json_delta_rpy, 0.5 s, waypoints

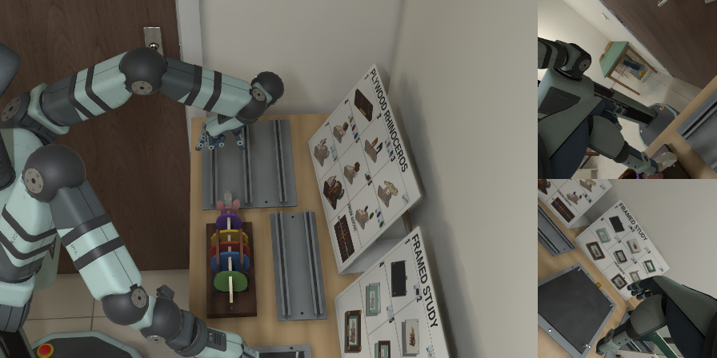R 454 -308 258, 0 0 -100, 100 0 0, 81, tips 13 -10 103, 18 89 104, 3 90 105, -11 90 102. L 459 240 225, -4 -6 -100, 100 1 -5, 60, tips 13 11 103, 13 -87 104, 5 -37 62, -8 -34 55. Base. Camera 473 -968 1522, 5 65 -76, 100 -7 1

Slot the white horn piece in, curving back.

{"right": {"position": {"x": 0.2, "y": -0.1, "z": -0.1}}, "left": {"position": {"x": -0.3, "y": 3.0, "z": 3.6}, "rotation": {"roll": 0.0, "pitch": 0.1, "yaw": -0.1}, "grip": 0.75, "thumb": {"thumb_x": -0.1, "thumb_y": 0.4, "thumb_z": -0.2}, "index": {"index_x": 0.0, "index_y": -1.8, "index_z": -0.7}, "middle": {"middle_x": 0.0, "middle_y": -0.1, "middle_z": -0.4}, "ring": {"ring_x": 0.0, "ring_y": 0.0, "ring_z": 0.1}}, "base": {"forward": -0.1, "left": 0.0, "turn_left": 0.0}}
